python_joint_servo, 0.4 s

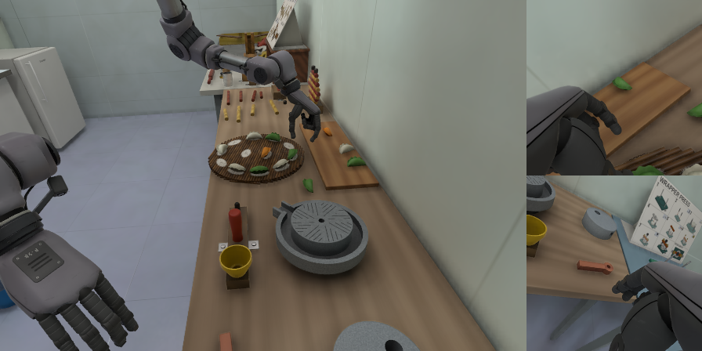R joints -25 5 119 3 -57 3, 342 -291 108, 0 0 -100, 100 0 0, 96, tips 15 -12 123, 26 105 124, 5 106 125, -16 106 122, -40 102 103. L joints -20 30 104 24 -51 35, 375 403 81, -3 -27 -96, -93 -35 13, 27, tips 14 -18 124, 23 -76 125, 5 -43 74, -11 -40 66, -27 -38 59. Torso joints 589. Base. Camera 677 -385 483, -42 73 -54, 88 47 -4
right.servo_j([-0.429, 0.096, 2.078, 0.054, -1.002, 0.055])
right.gripper.move(0.096)
right.move_thumb(0.015, -0.012, 0.123)
right.move_index(0.026, 0.105, 0.124)
right.move_middle(0.005, 0.106, 0.125)
right.move_ring(-0.016, 0.106, 0.122)
right.move_little(-0.040, 0.102, 0.103)
left.servo_j([-0.341, 0.517, 1.816, 0.417, -0.889, 0.606])
left.gripper.move(0.027)
left.move_thumb(0.014, -0.018, 0.124)
left.move_index(0.023, -0.076, 0.125)
left.move_middle(0.005, -0.043, 0.074)
left.move_ring(-0.011, -0.040, 0.066)
left.move_little(-0.027, -0.038, 0.059)
torso.move(0.589)
base.move(0.000, 0.000, 0.000)

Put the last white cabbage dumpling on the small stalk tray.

right.servo_j([-0.429, 0.095, 2.079, 0.053, -1.003, 0.054])
left.servo_j([-0.201, 0.478, 1.697, 0.326, -0.818, 0.155])
left.move_thumb(0.015, -0.017, 0.124)
left.move_middle(0.005, -0.043, 0.073)
left.move_little(-0.027, -0.038, 0.060)
